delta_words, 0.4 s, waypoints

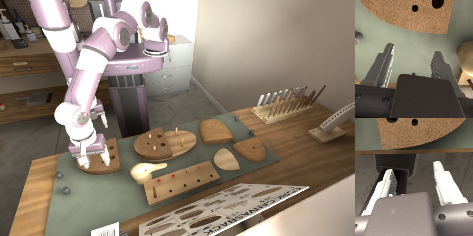R -338 518 522, 0 100 0, -86 0 -51, 60. L -272 519 341, 1 100 0, 98 -1 19, 60. Base. Camera 644, 3 65 76, 100 -4 0

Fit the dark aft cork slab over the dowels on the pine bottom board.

R down 19 near 1 tipaway 0 L right 2 down 18 B500500500
